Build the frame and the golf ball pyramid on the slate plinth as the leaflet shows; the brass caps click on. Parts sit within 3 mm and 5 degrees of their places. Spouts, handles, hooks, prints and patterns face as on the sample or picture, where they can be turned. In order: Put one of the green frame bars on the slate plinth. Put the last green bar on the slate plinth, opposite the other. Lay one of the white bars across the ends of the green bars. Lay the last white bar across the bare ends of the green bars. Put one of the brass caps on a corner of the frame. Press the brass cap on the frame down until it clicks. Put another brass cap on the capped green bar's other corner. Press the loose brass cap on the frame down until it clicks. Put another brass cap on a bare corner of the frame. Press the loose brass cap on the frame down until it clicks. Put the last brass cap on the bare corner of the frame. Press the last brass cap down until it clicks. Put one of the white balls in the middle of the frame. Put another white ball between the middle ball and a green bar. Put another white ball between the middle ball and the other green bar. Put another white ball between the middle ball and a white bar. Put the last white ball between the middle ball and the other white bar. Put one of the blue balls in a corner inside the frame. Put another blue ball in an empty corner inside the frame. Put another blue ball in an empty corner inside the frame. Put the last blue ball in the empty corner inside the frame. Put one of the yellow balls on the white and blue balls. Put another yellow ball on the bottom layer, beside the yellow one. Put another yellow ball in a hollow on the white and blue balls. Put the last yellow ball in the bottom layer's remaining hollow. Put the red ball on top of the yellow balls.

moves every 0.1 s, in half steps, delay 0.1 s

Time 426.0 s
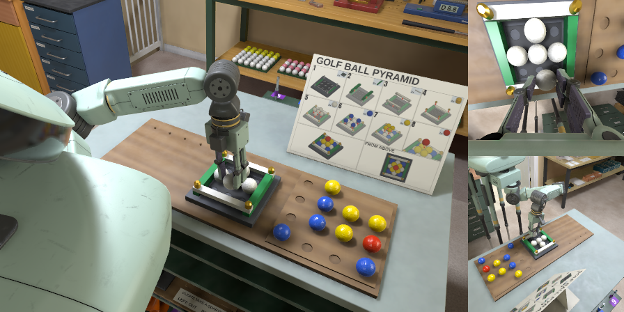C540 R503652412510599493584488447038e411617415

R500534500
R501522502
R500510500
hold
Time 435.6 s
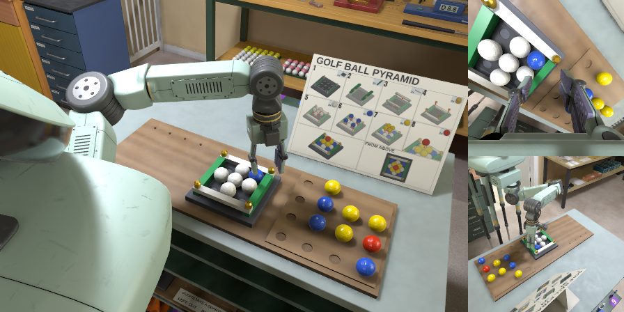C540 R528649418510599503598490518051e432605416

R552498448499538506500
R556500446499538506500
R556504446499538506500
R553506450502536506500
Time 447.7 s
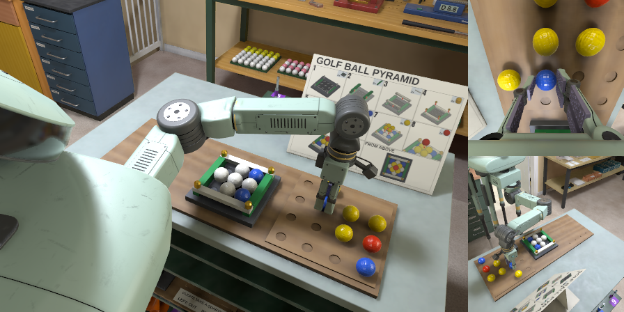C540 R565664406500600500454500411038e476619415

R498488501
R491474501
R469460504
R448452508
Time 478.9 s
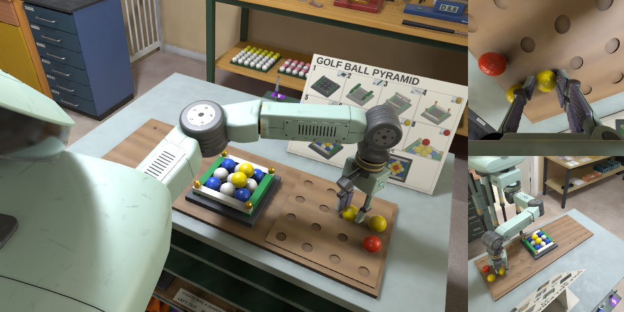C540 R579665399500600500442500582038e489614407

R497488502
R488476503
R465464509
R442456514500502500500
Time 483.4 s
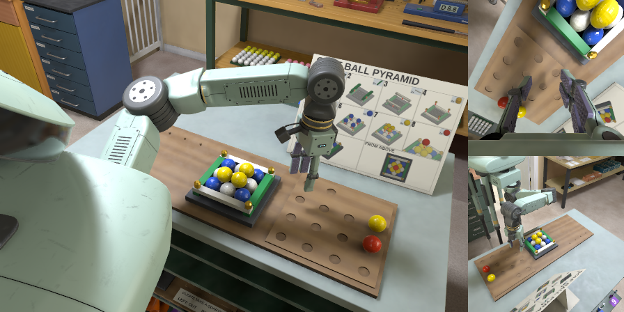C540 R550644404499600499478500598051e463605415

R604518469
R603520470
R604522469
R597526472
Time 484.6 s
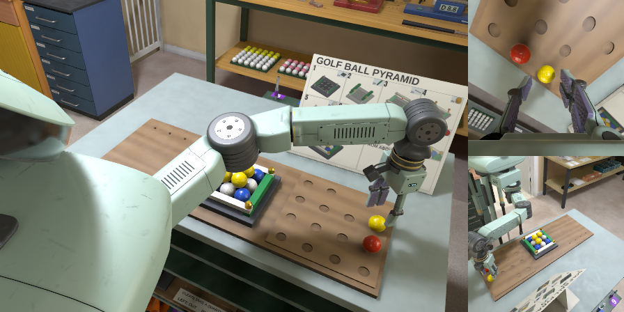C540 R593656391500600500478500598051e505613394

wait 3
R500508500
R501516502
R501526502
R501534502
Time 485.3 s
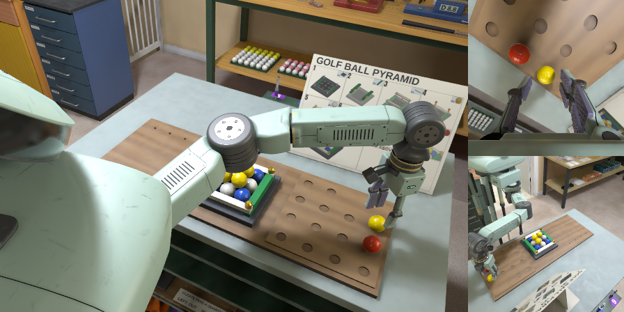C540 R593658391500600500478500598051e504614395

R500530500
R500520500
R500510500
hold
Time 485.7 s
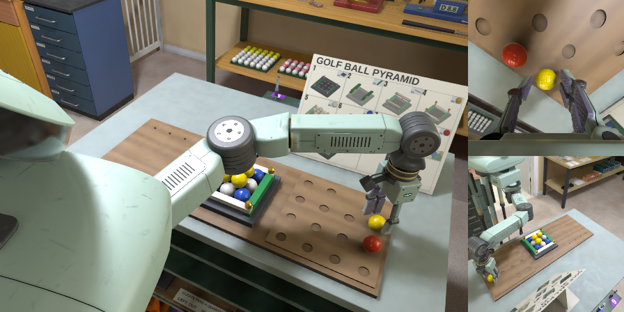C540 R593664391500600500478500598051e504616396

hold
R500498500500500500460
R500498500500500500460
R500500500500500500460
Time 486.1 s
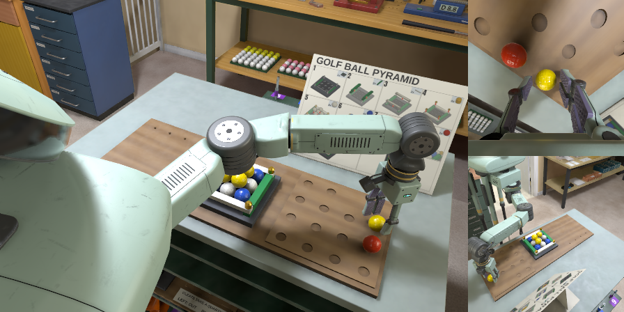C540 R593664391500600500478500598048e504616396

R500500500500500500460
R500500500500500500490
R500500500500500500490
R500500500500500500490
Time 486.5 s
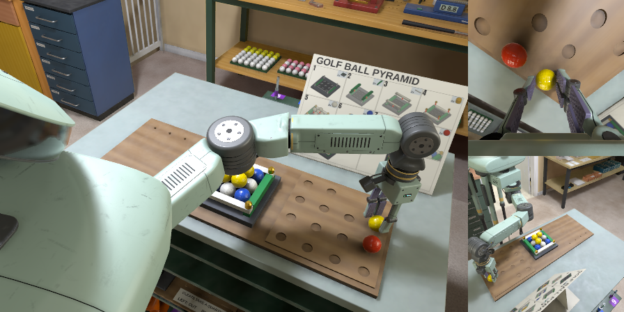C540 R593664391500600500478500598038e504616396

hold
hold
R497490502
R489478505
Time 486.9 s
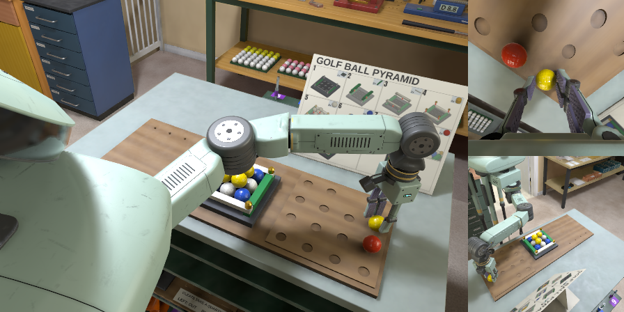C540 R593664391500600500478500598037e504616396

R467464515
R442458524
R421456533497498499500
R412460537496498501500
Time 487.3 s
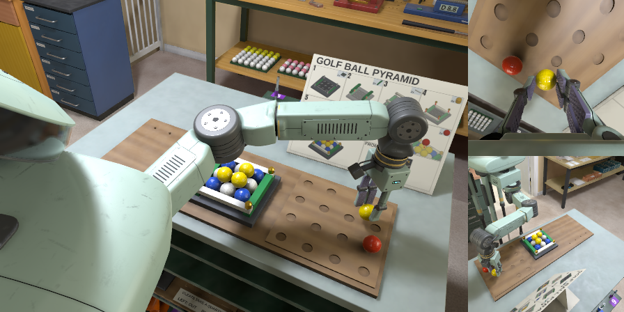C540 R584656395501600500478500598037e497613401

R405462541494496502500
R404466540494496502500
R404468540493496500500
R407470540
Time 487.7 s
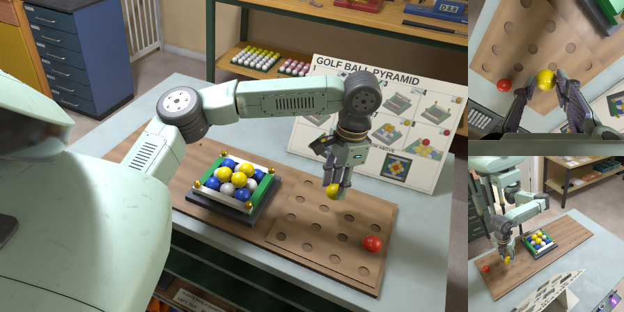C540 R564648404501600497475503597037e478609411

R405472541496498501500
R402472541496498501500e406488517
R401474542496498501500
R402476541494496502500
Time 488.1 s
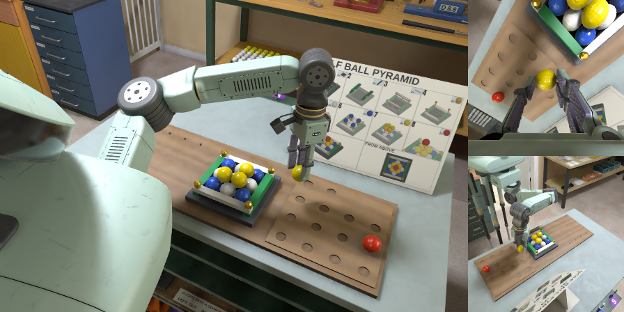C540 R543642412503600494473507596037e458607417

R403480543493496500500
R402486541494496499500
R401494542496498501500
R403504543496498501500
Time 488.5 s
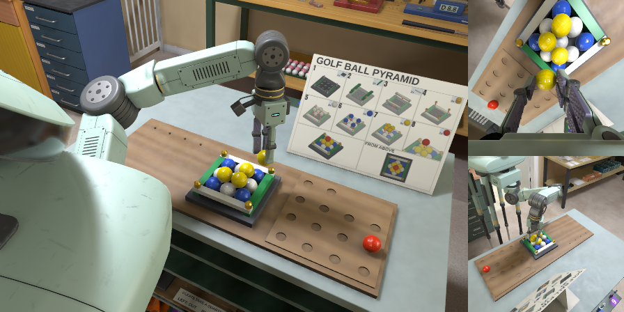C540 R522638421504599490471510595037e438608418

R420522534496498501500
R437538528
R467538515e465518497
R489528505
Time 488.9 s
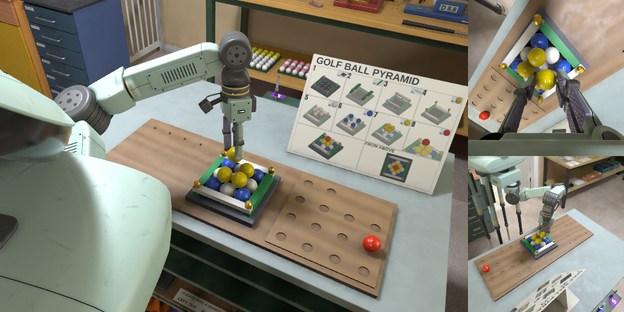C540 R506644428504599488470513594037e422614417

R498516501
hold
R498502501
R500500500
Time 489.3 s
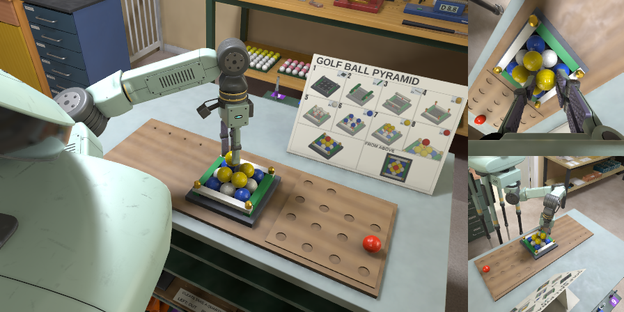C540 R505647429503599488470512595037e420615417

hold
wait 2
R500506500
R500514500
R500520500
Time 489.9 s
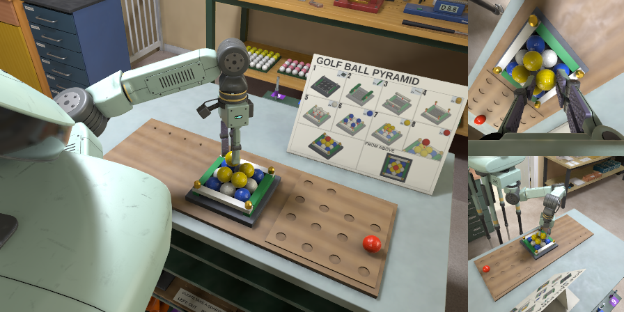C540 R505647429503599488470512595037e420615417

R500522500
R500518500
R498512501500500500510
R500506500500500500506
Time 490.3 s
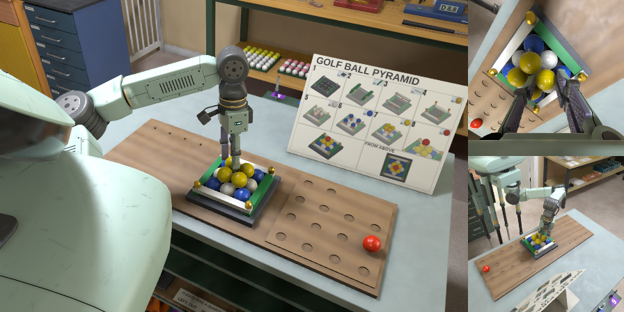C540 R505652428504599488470512595037e419618418

R500502500
hold
R499498498
R499488498
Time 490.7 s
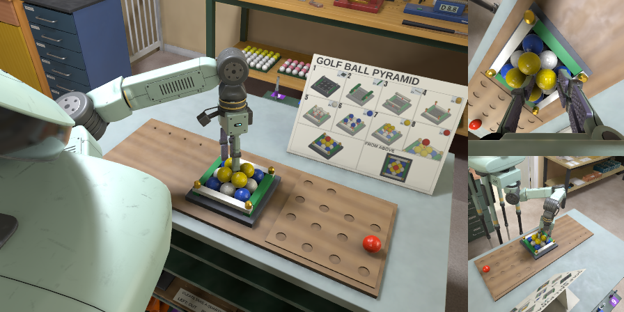C540 R505653429504599488470512595044e419618418

R502474499
R513462494
R528458484500500500507
R553464465503500501500
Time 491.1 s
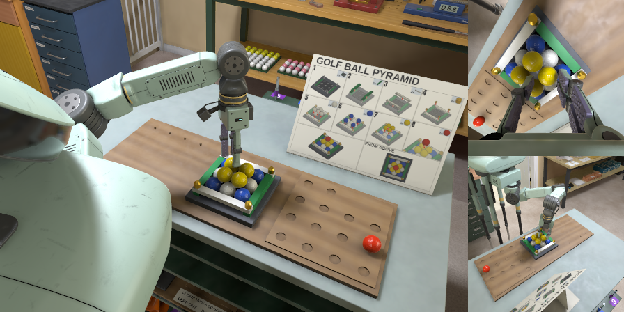C540 R506648428504599488470512595044e420616418

R575478450
R590490440503500501500
R592498439504500502500
R592502439506500501500e583476495
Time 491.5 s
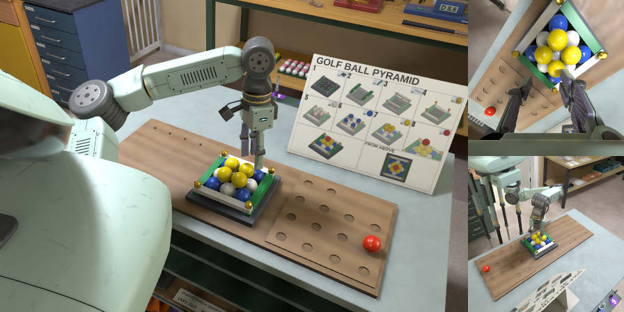C540 R521642418503599490470511595051e434610419

R592506439504500499500e585478491
R593510441504500499500
R589512443504500499500
R590512440504500499500
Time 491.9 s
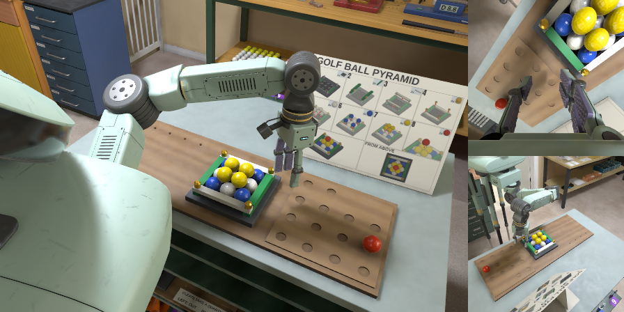C540 R541643405501600493470507595051e453606417

R590514440504500499500
R590516440504500499500
R591518442506500501500
R589518443506500501500
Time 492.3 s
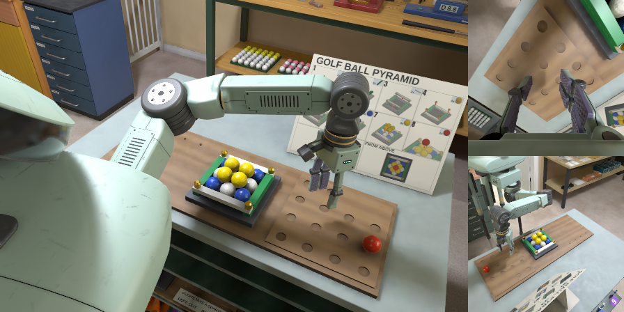C540 R560646392501600497470503595051e473605411

R587522442504500499500
R578528448
R568530457
R546528472
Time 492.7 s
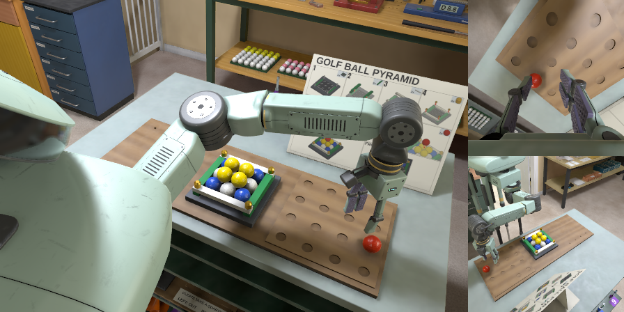C540 R579651380499600500470500595051e493607402

R523522487
R508512497
R503506501
R500502500
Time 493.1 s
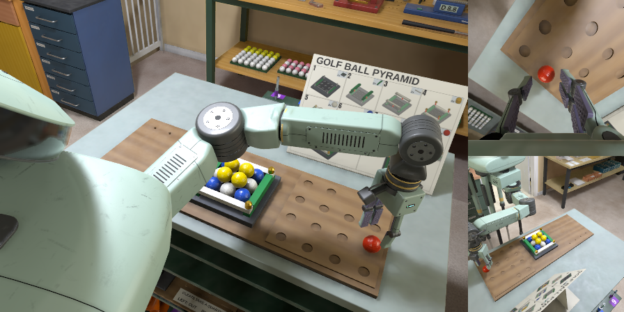C540 R585656376500600500470500595051e499609398

hold
hold
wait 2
R500508500
R500516500
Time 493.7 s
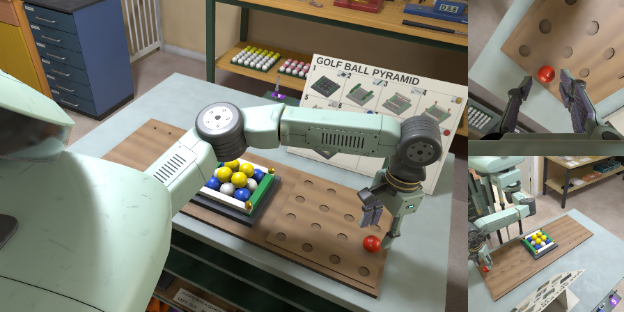C540 R585656376500600500470500595051e499609398

R499530503
R499538503
R500534500
R500522500
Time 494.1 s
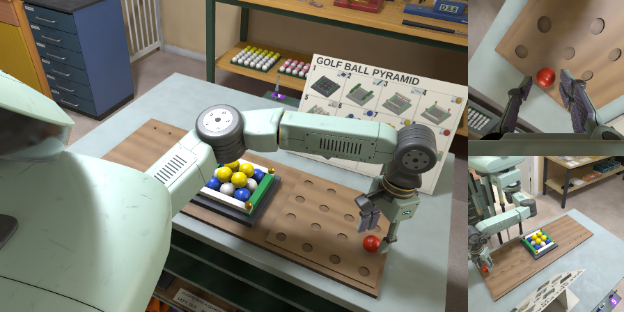C540 R585662376500600500470500595051e499612399

R500510500
R500504500
hold
R500500500501500502460
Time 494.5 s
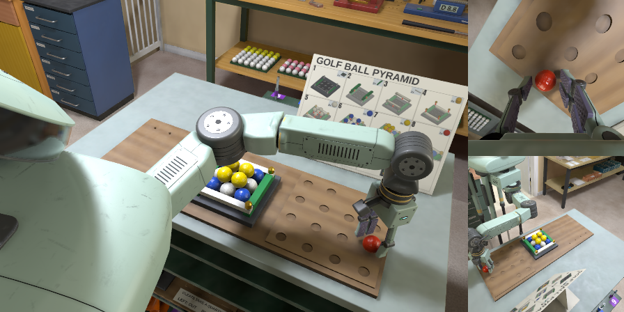C540 R585665376500600500470500595051e499614400

R500500500500500500460
R500500500500500500460
R500500500500500500460
R499500498500500500490
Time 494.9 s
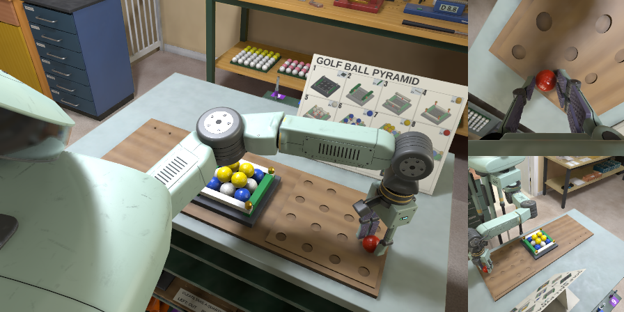C540 R585665376500600500470500595039e499614400

R499500498500500500490
R500500500500500500490
hold
hold
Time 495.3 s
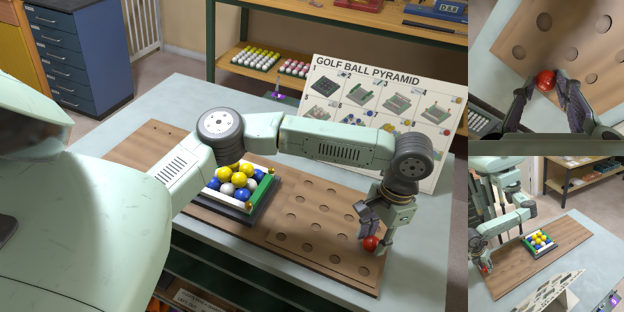C540 R585665376500600500470500595038e499613400

hold
R498494501
R493484504
R477470513
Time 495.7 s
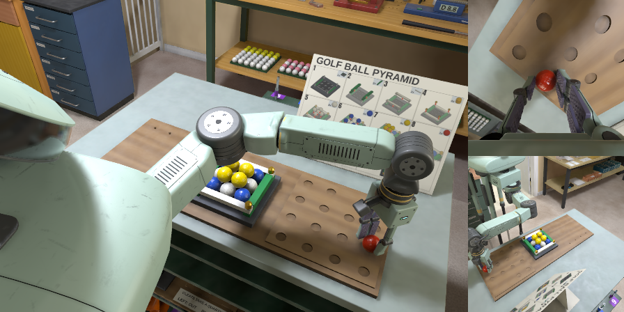C540 R585664376500600500470500595038e499613400

R456460524
R434456539e436468533
R421458548
R412462551
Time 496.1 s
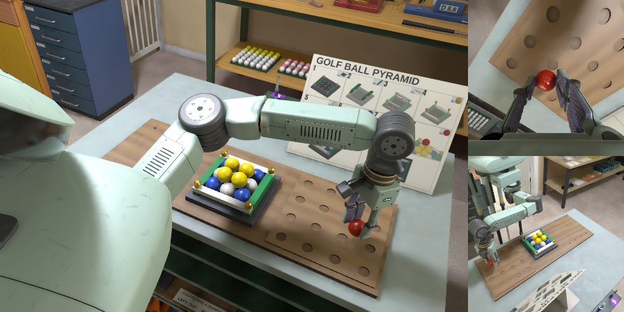C540 R574656383501600500470500595038e490609405

R408466554
R410468553
R410470553
R407472555
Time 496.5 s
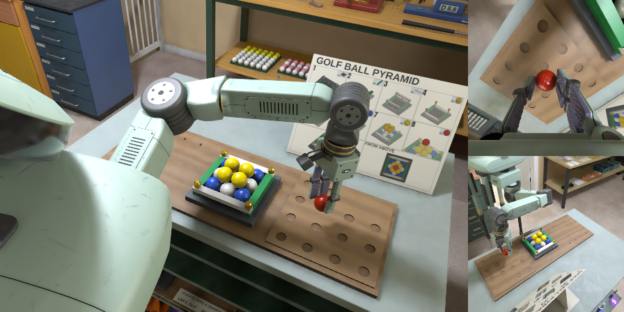C540 R555648394501600500470500595038e470605412

R408472554
R408474554
R407476555
R407478555e409498500
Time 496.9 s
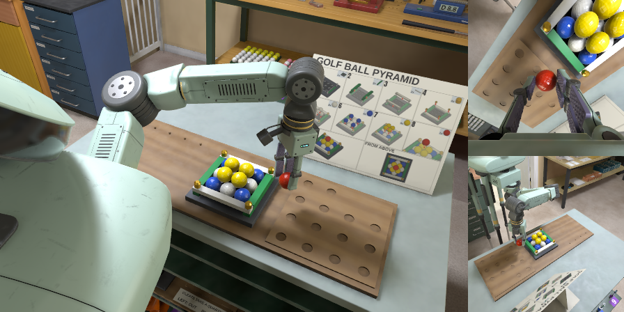C540 R535643405501600500470500595038e450604416

R404480554e408500496
R409484551e416506493
R415494549e425510492
R436504538e443514494
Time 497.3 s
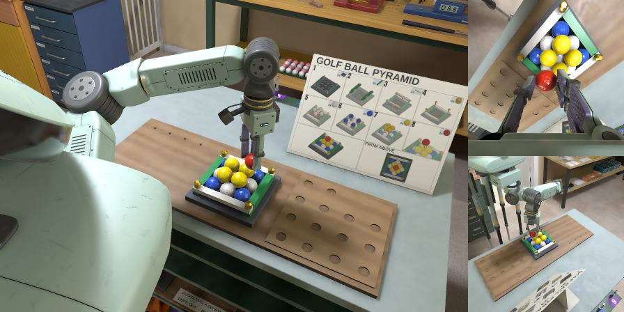C540 R515639417501600500470500595038e431604416

R462510523
R483512511
hold
R498502501
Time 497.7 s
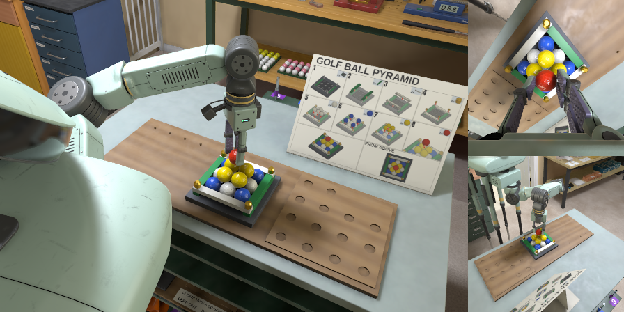C540 R508641421500600500470500595038e422607415

hold
hold
hold
R502500499
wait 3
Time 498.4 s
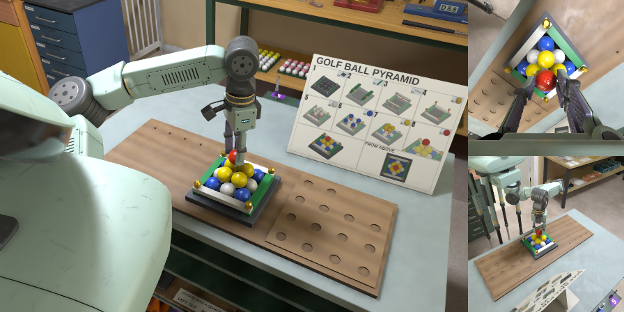C540 R508641421500600500470500595038e422607415

R500508500
R500514500
R500520500
R500520500
R500518500
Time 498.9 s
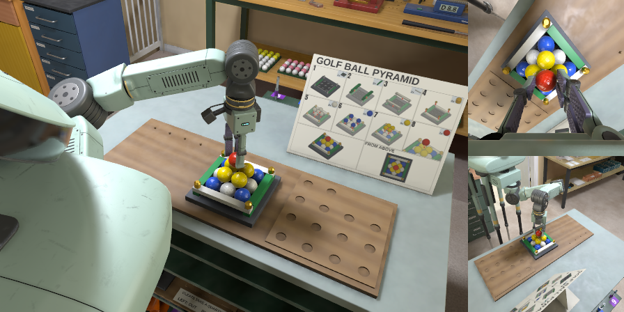C540 R508644421500600500470500595038e421609416

R500514500500500500510
hold
hold
hold
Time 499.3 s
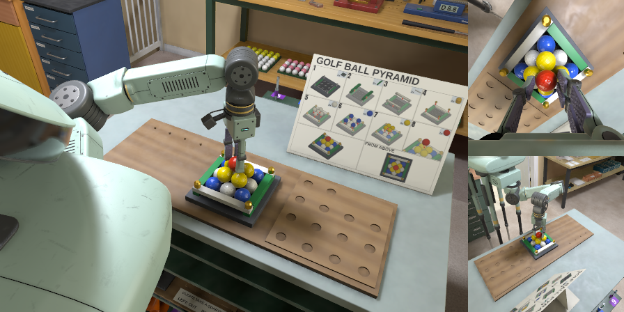C540 R508647421500600500470500595044e421610416

R500498500
R500490500
R498478501
R497460502
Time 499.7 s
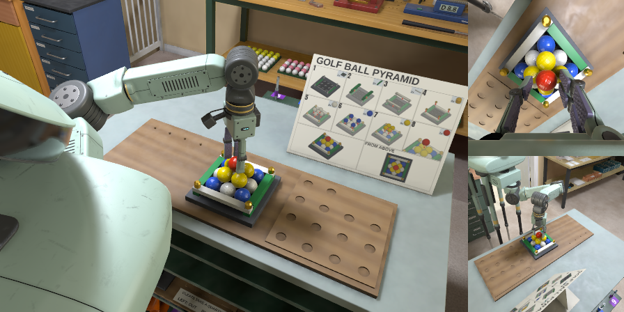C540 R508646421500600500470500595048e421610416

R492444503500500500540
R470442506500500500540
R446454512500500500540
R423470518
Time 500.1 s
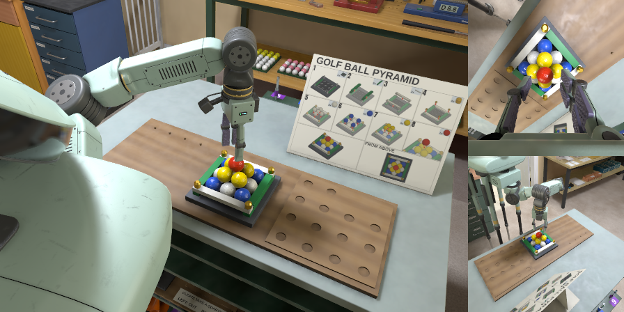C540 R505635422500600500470500595056e420605414

R411482518e428506475
R417492517
R429496516
R452500510
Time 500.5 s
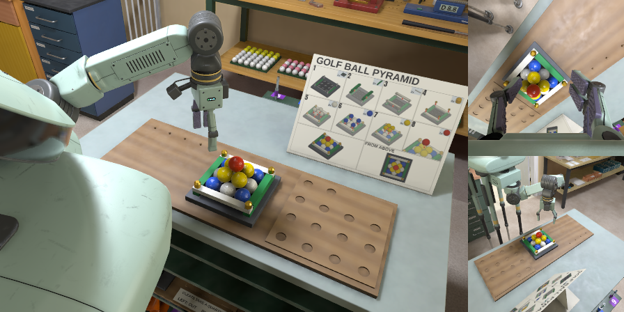C540 R487630425501600500470500595090e406607409

R471500507
R485498503
hold
hold
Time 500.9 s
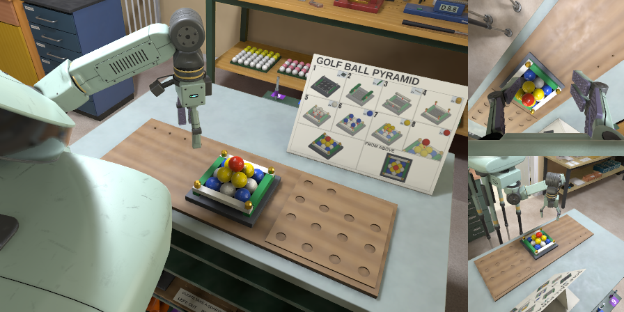C540 R480630427500600500470500595090e401609407

hold
hold
hold
hold
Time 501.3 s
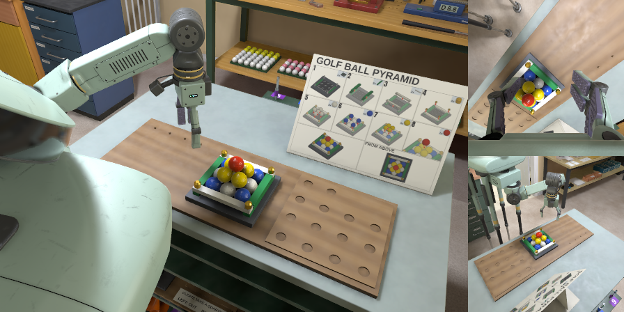C540 R480630427500600500470500595090e401608407

hold
hold
hold
hold
